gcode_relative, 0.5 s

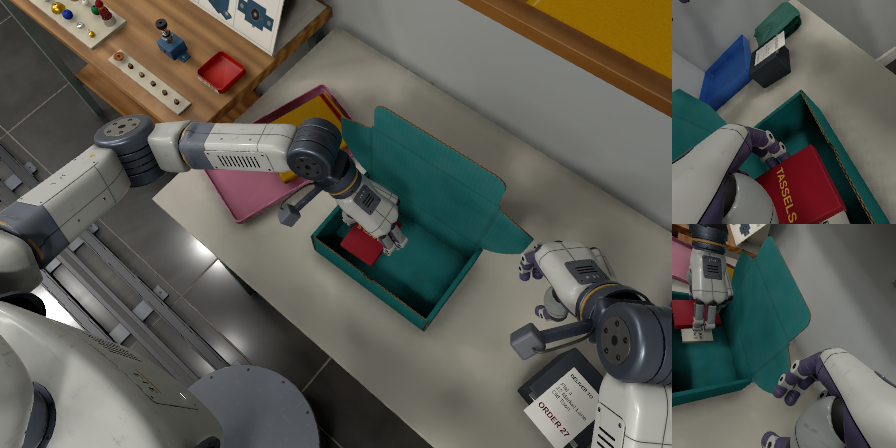R 501 -370 1097, 0 0 -100, 77 64 0, 35, tips 15 22 124, 24 71 126, 6 71 125, -10 40 66, -21 39 60. L 509 -105 924, 6 1 -100, 1 100 1, 64, tips 15 -6 124, 24 -85 125, 7 -85 125, -10 -43 56, -22 -42 51. Base. Camera 224 -277 1760, 29 26 -92, 56 -83 -6

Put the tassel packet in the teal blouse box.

T1 G91 G1 X0.0 Y0.0 Z0.0 A0.0 B0.0 C0.0 S34.8
T2 G91 G1 X12.7 Y-74.2 Z-57.8 A-0.1 B0.1 C-3.6 S49.6
